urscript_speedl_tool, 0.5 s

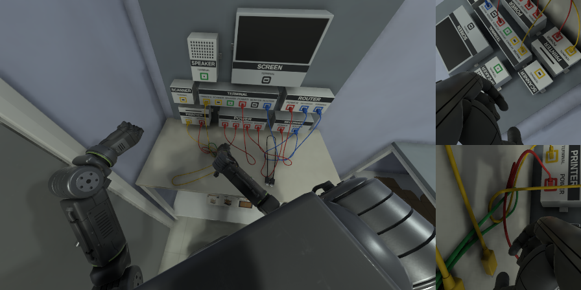R 55 641 438, 54 77 35, -55 0 84, 14, tips 14 21 90, 14 58 91, 5 37 62, -8 34 55, -18 33 50. L -294 337 325, -46 18 87, -88 0 -47, 14, tips 14 -21 90, 14 -58 91, 5 -37 62, -8 -34 55, -18 -33 50. Base. Head -25 52. Camera 1516, 0 79 61, 100 0 0

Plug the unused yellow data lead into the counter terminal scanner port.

speedl(in_tool([0.035, -0.001, 0.032, 0.03, 0.00, -0.07]), a=5) # right
rq_move(215) # right
set_thumb([0.000, 0.002, -0.001]) # right
set_index([0.001, -0.003, -0.002]) # right
set_middle([-0.002, 0.000, 0.001]) # right
set_ring([-0.001, -0.003, 0.001]) # right
set_little([0.000, 0.000, 0.000]) # right
speedl(in_tool([0.000, 0.000, 0.000, 0.00, 0.00, 0.00]), a=5) # left
rq_move(210) # left
set_thumb([0.000, 0.000, 0.000]) # left
set_index([0.000, 0.000, 0.000]) # left
set_middle([0.000, 0.000, 0.000]) # left
set_ring([0.000, 0.000, 0.000]) # left
set_little([0.000, 0.000, 0.000]) # left
set_base([0.000, 0.000, 0.000])
set_head([0.00, 0.00])
